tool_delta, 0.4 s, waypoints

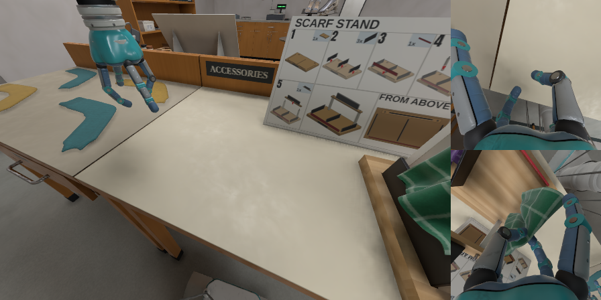R 305 62 86, 1 100 0, -93 1 37, 0, tips 0 -4 121, 75 0 122, 0 9 121, -75 0 122. L -203 149 334, 0 100 -1, 71 0 71, 28, tips 0 21 123, 96 0 108, 0 -21 123, -93 0 111. Base. Head 16 43. Camera 277, 0 68 73, 100 0 0

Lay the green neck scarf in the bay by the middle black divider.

R496446565501499500500t500526476i500500500m500464463r500500500 L500500501500501499500t500501500i501500499m500500500r497500497 B500500500 E499500
